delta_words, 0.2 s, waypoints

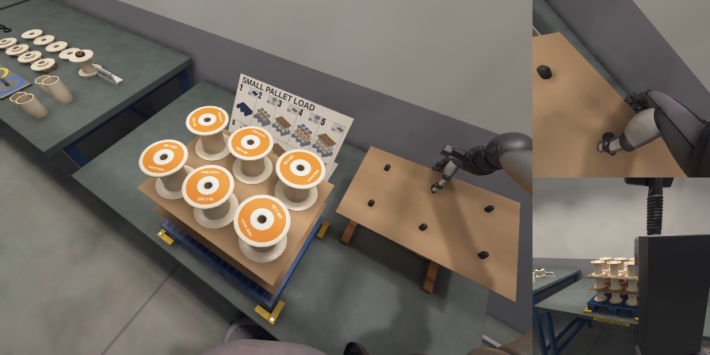R 459 551 370, -27 95 -17, 45 28 85, 63, tips 12 1 105, 18 81 105, 3 73 105, -11 74 102. Base. Camera 756, 0 82 57, 100 0 0

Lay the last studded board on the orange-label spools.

R left 1 up 67 away 1 tipaway 0 close 15t502532497i499479501m500497500r500496500 B500499500
